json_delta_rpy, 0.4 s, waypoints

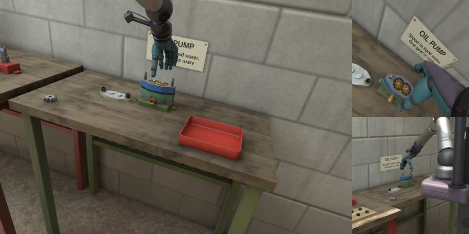R 577 -357 142, 0 0 -100, 99 -11 0, 96, tips 15 -12 123, 21 101 126, 4 106 126, -12 105 122, -28 99 105. Base. Camera -213 -498 389, 88 6 -47, 14 -98 14

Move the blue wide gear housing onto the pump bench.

{"arm": {"position": {"x": 0.4, "y": 0.2, "z": -23.8}, "grip": 0.82, "thumb": {"thumb_x": 0.0, "thumb_y": 11.1, "thumb_z": 2.0}, "index": {"index_x": 0.0, "index_y": -9.0, "index_z": 0.0}, "middle": {"middle_x": 0.0, "middle_y": -12.2, "middle_z": 0.0}, "ring": {"ring_x": 0.0, "ring_y": -11.0, "ring_z": -0.5}, "little": {"little_x": 0.4, "little_y": -5.7, "little_z": 3.3}}, "base": {"forward": 0.3, "left": -0.1, "turn_left": 0.0}}
